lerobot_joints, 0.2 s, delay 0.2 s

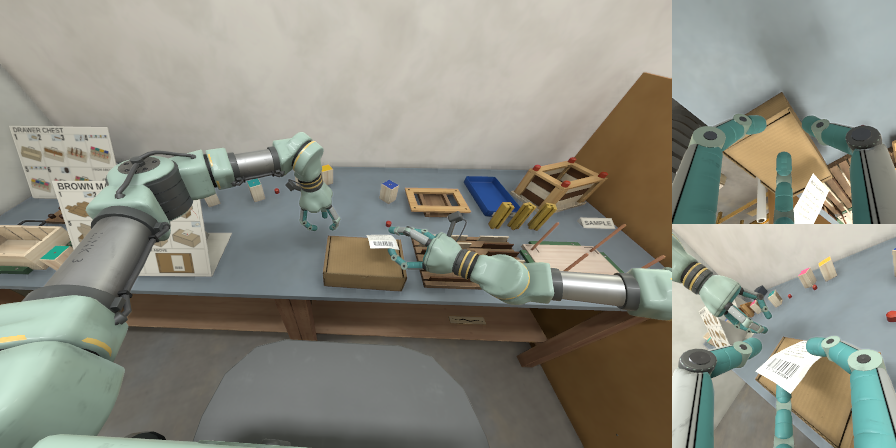R joints 82 63 -115 125 -42 -23 -77, 501 -137 194, 63 73 -25, 15 -43 -89, 54, tips 0 -35 146, 30 17 147, -31 18 147. L joints 89 22 -94 80 -118 90 30, 589 66 154, 10 -14 -98, 99 -2 10, 44, tips 0 30 147, 26 -15 147, -26 -15 147. Torso joints 374. Base. Head 3 45. Camera 108 2 631, 71 4 -71, 5 -100 0
{"right_j1.pos": 82.0, "right_j2.pos": 62.8, "right_j3.pos": -115.3, "right_j4.pos": 124.9, "right_j5.pos": -41.5, "right_j6.pos": -23.1, "right_j7.pos": -77.1, "right_grip.pos": 38, "right_thumb_x.pos": 0.0, "right_thumb_y.pos": -34.7, "right_thumb_z.pos": 146.3, "right_index_x.pos": 30.2, "right_index_y.pos": 17.4, "right_index_z.pos": 146.6, "right_middle_x.pos": -31.0, "right_middle_y.pos": 17.6, "right_middle_z.pos": 146.7, "left_j1.pos": 88.9, "left_j2.pos": 21.5, "left_j3.pos": -93.6, "left_j4.pos": 80.2, "left_j5.pos": -117.7, "left_j6.pos": 90.1, "left_j7.pos": 30.4, "left_grip.pos": 31, "left_thumb_x.pos": 0.0, "left_thumb_y.pos": 30.0, "left_thumb_z.pos": 146.7, "left_index_x.pos": 25.9, "left_index_y.pos": -14.8, "left_index_z.pos": 146.8, "left_middle_x.pos": -26.4, "left_middle_y.pos": -15.2, "left_middle_z.pos": 146.9, "t1.pos": 374.0, "forward.pos": 0.0, "left.pos": 0.0, "turn_left.pos": 0.0, "pan.pos": 2.9, "tilt.pos": 44.7}

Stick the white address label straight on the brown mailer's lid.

{"right_j1.pos": 82.3, "right_j2.pos": 57.7, "right_j3.pos": -117.2, "right_j4.pos": 124.8, "right_j5.pos": -35.3, "right_j6.pos": -29.1, "right_j7.pos": -79.3, "right_grip.pos": 38, "right_thumb_x.pos": 0.0, "right_thumb_y.pos": -34.5, "right_thumb_z.pos": 146.3, "right_index_x.pos": 30.4, "right_index_y.pos": 17.4, "right_index_z.pos": 146.6, "right_middle_x.pos": -30.0, "right_middle_y.pos": 17.6, "right_middle_z.pos": 146.7, "left_j1.pos": 89.0, "left_j2.pos": 21.6, "left_j3.pos": -93.6, "left_j4.pos": 80.5, "left_j5.pos": -117.8, "left_j6.pos": 90.2, "left_j7.pos": 30.6, "left_grip.pos": 31, "left_thumb_x.pos": 0.0, "left_thumb_y.pos": 30.4, "left_thumb_z.pos": 147.3, "left_index_x.pos": 25.8, "left_index_y.pos": -14.9, "left_index_z.pos": 146.9, "left_middle_x.pos": -26.2, "left_middle_y.pos": -15.2, "left_middle_z.pos": 146.9, "t1.pos": 374.0, "forward.pos": 0.0, "left.pos": -0.1, "turn_left.pos": 0.0, "pan.pos": 2.8, "tilt.pos": 44.8}
